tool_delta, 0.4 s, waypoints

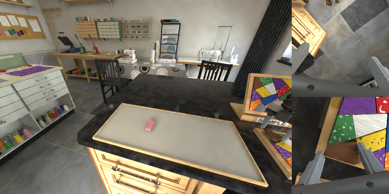R 547 365 324, 0 100 0, 31 0 -95, 61. L -312 -18 -30, 0 100 0, -92 0 -39, 110. Base. Head -23 31. Camera 415, 0 51 86, 100 0 0

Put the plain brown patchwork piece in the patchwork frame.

R501500502500500500494 L500500500 B500500500
